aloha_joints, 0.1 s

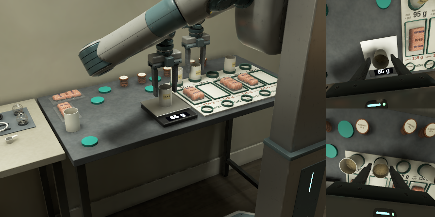R joints 77 17 -106 86 -102 69 -107, 603 -45 70, 0 0 -100, 0 -100 0, 68. L joints 41 49 -68 129 56 -96 73, 410 228 93, 0 0 -100, 0 -100 0, 76. Torso joints 895. Base. Camera -828 911 761, 78 -42 -47, -48 -88 -1
[0.717, 0.847, -1.187, 2.259, 0.970, -1.674, 1.270, 0.59, 1.340, 0.298, -1.854, 1.498, -1.782, 1.210, -1.870, 0.53, 0.895, 0.000, 0.000, 0.000]

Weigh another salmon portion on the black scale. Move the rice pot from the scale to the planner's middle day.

[0.752, 0.851, -1.161, 2.298, 1.023, -1.717, 1.293, 0.59, 1.348, 0.302, -1.851, 1.510, -1.778, 1.216, -1.865, 0.53, 0.895, 0.000, 0.000, 0.000]
